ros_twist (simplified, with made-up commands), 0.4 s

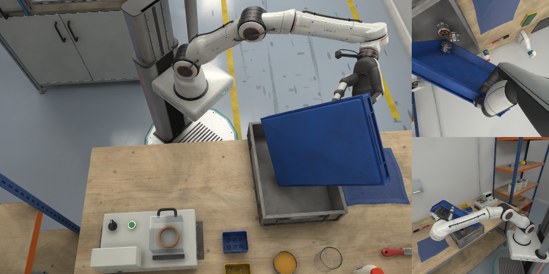R 697 65 376, -13 -98 17, 76 -21 -62, 0, tips 22 52 175, 24 70 178, 6 71 176, -18 71 173, -38 75 154. Camera 811 -653 1246, -35 35 -87, 74 67 -3

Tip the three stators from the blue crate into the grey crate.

twist: {linear: {x: -0.014, y: 0.116, z: -0.058}, angular: {x: -0.32, y: 0.04, z: 0.14}}
gripper: {position: 0.000}
thumb: {thumb_x: 0.000, thumb_y: 0.000, thumb_z: 0.000}
index: {index_x: 0.000, index_y: 0.000, index_z: 0.000}
middle: {middle_x: 0.000, middle_y: 0.000, middle_z: 0.000}
ring: {ring_x: 0.000, ring_y: 0.000, ring_z: 0.000}
little: {little_x: 0.000, little_y: 0.000, little_z: 0.000}
